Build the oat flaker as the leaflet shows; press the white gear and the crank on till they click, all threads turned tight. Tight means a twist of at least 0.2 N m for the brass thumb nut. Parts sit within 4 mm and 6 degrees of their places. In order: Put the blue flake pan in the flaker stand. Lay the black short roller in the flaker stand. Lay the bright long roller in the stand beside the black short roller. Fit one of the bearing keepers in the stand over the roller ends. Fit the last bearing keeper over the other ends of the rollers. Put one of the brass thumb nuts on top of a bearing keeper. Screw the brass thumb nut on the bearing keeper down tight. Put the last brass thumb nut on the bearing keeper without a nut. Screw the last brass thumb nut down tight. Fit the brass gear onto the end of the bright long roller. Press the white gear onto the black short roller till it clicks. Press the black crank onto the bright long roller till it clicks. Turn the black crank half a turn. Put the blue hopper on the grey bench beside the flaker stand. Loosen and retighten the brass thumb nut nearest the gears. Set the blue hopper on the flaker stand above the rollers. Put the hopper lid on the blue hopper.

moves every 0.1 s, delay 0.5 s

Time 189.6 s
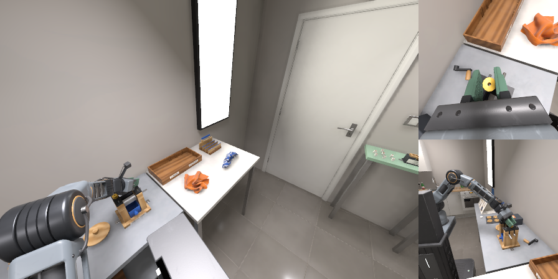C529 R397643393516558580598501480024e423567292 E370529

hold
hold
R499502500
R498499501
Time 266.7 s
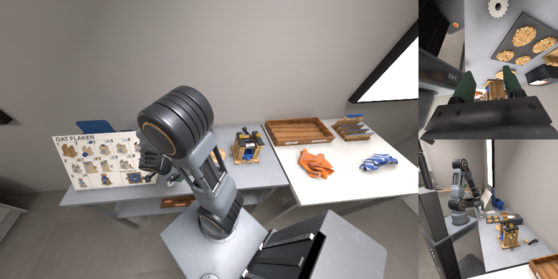C549 R461658331535590526437502578054e483541297 E456549

R491506498500490501500
R497502500500496500500
hold
hold
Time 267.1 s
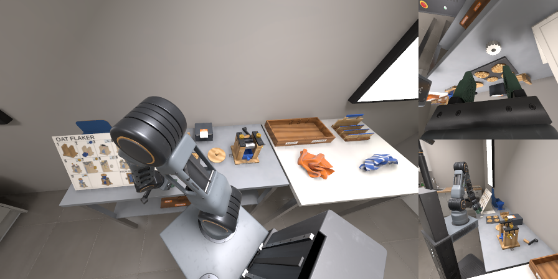C549 R448667327517589542407501536054e473546295 E456549

R500500500
hold
hold
R504513507
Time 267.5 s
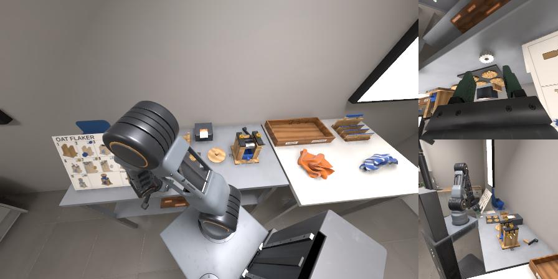C549 R446668327513589544404500527054e471547295 E456549

R507526514
R507530516
R505526513
R504517508500499501500
R502509505
R501503502
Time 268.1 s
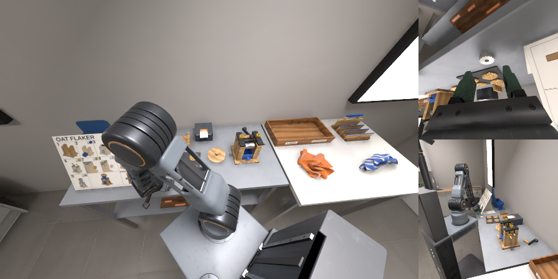C549 R447674330513589544404500527054e466550299 E456549

hold
hold
R500500500
R500500500500500500460
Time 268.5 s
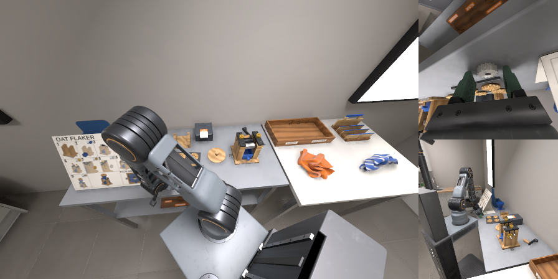C549 R449682334512589544404500527054e461556304 E456549

R500500500500500500460
R500500500500500500460
hold
R500500500500500500460
R500500500500500500464
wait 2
